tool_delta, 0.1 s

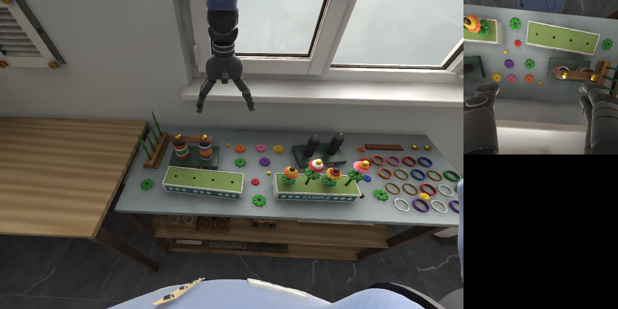R -22 413 560, 0 100 0, -100 0 2, 152, tips 0 -92 177, 15 90 178, -15 90 178. Base. Head 1 50. Camera 1464, 0 77 63, 100 0 0

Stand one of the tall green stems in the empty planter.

R500499500 B503526491
